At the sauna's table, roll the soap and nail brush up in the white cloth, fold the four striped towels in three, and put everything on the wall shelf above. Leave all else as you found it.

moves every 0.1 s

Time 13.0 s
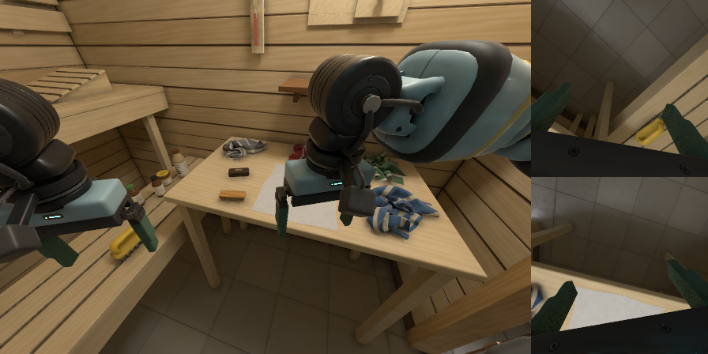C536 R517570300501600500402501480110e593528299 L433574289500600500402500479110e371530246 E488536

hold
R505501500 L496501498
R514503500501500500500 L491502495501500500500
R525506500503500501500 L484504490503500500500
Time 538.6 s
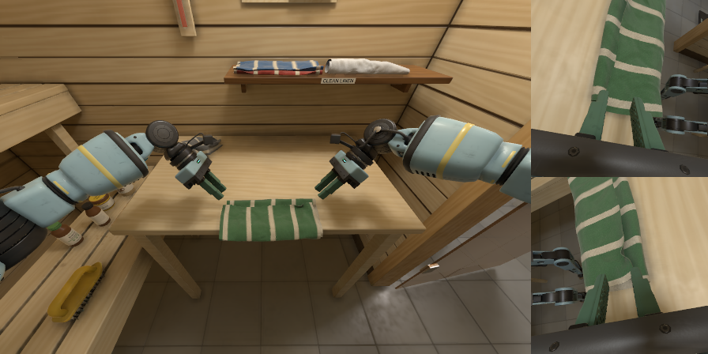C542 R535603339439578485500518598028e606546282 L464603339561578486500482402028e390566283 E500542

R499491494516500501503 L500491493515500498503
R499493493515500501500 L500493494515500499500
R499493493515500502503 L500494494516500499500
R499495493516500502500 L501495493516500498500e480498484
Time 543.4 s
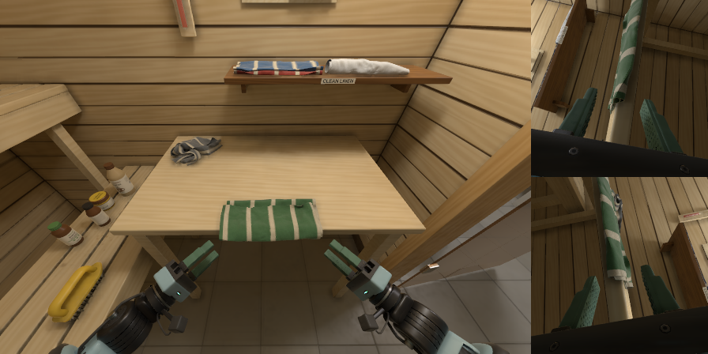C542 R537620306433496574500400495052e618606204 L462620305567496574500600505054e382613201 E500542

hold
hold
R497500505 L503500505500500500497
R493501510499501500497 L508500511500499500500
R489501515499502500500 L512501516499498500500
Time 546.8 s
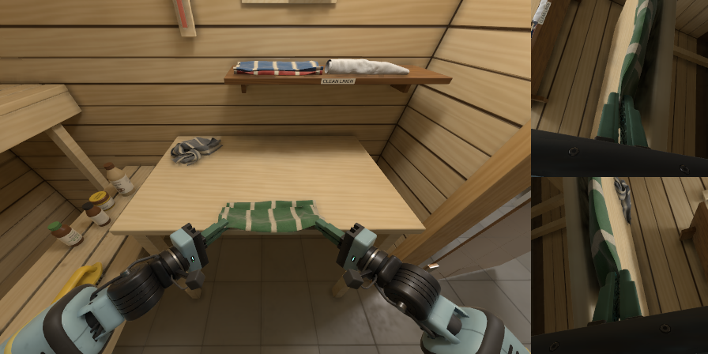C542 R530607318437516576500402521004e611614217 L470607318563516576500598479005e372602232 E500542

R500473518484500500500 L500473518484500500500
R500471519484500500500 L500472519484501501500
R500469518485500501500 L500469517485501500500
R500467516487500500500 L500467515487500500500e499468531
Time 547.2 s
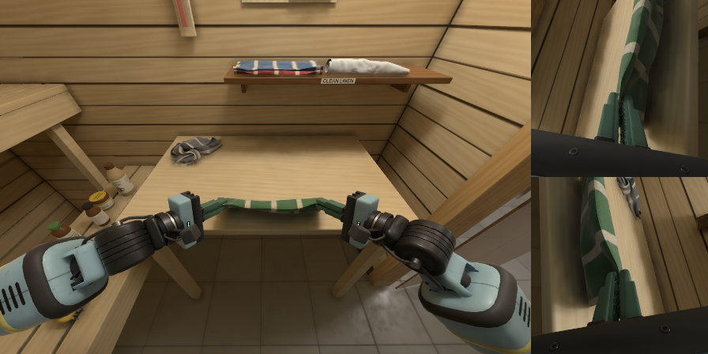C542 R530594326437533570500410543004e610611236 L469595326563533570499590457005e369587250 E500542

R500464513491500500500e501479542 L500463513491500500500e501471526
R500461512494500500500e502476539 L500460512494500500500e502474523
R499459512495500500500e499476538 L499458512495500500500e503476521
R498457512496500500500 L499456512496500499500e505476520
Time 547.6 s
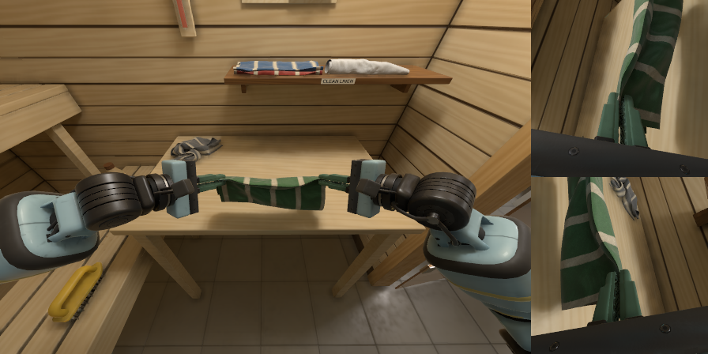C542 R529578332437541566500415553004e610601253 L469578332562541566499585448005e369576260 E500542

R498455512496500501500 L499455512496500499500e505475519
R498454512495500501500 L498455511495500500500
R498454512495500500500 L498454511495500500500
R498455512496500500500 L498454512496500500500
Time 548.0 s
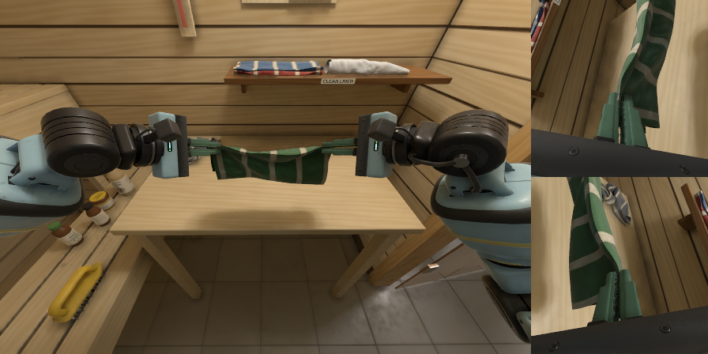C542 R528559337437545563500419558004e606589269 L468559337562545564500581442005e372565268 E500542

R498456513496500500500 L499455513496500500500
R498456513497500501500 L499456513497500500500
R498457514498500501500 L499457514498500500500e512475515
R498458515 L498457515e513474514
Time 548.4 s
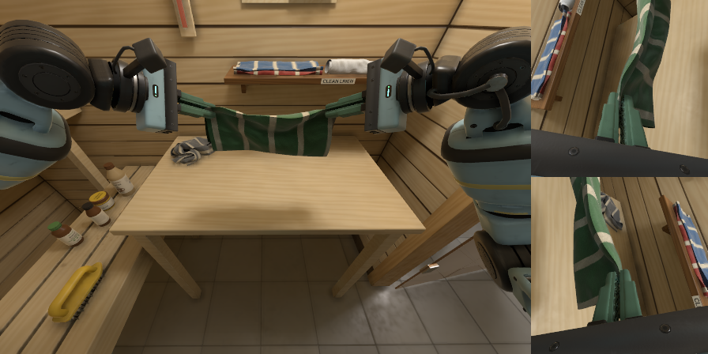C542 R528540343437548561500422562004e601574281 L468540343563548561499579438005e378555276 E500542

R498457516 L498458516e514476513
R499457517 L498458517e515476512
R499458517 L499458517
R499459517 L499458517
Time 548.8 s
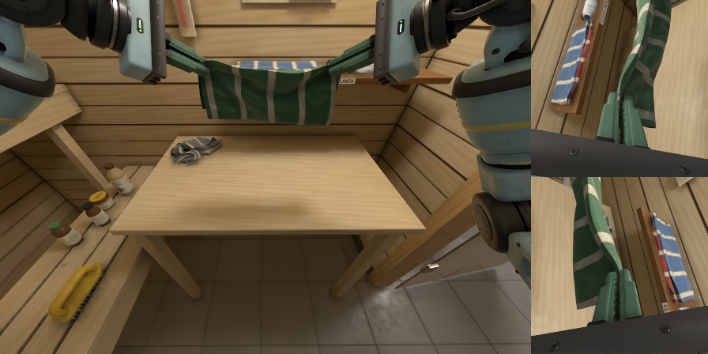C542 R527521350437548561500422562004e594559289 L467521350562549561499579438005e385544282 E500542

R499459518500500500500 L499458518
R498459519e478462510 L498458519
R498459519 L498459519
R498460518 L498460519
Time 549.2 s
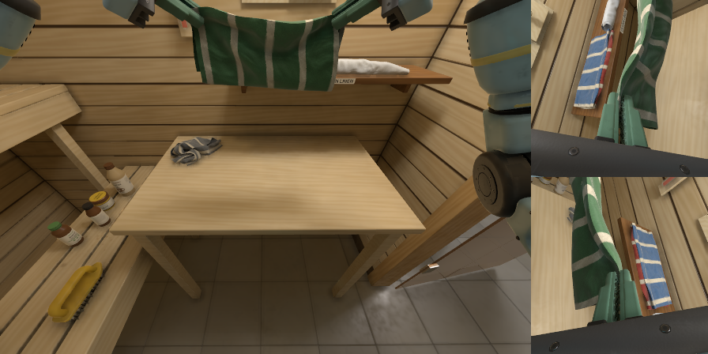C542 R526504359437549561500422562004e586542293 L467503358562549561499579438005e395532286 E500542

R499467515501500500500 L499467515
R499477511 L500476511
R500489507 L500488506
R500496503
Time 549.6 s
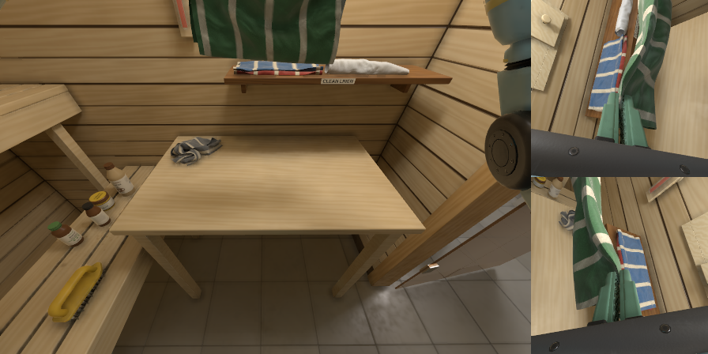C542 R526493364437548561500421562004e580531292 L466493363562549561499579438005e403523287 E500542

hold
hold
hold
hold
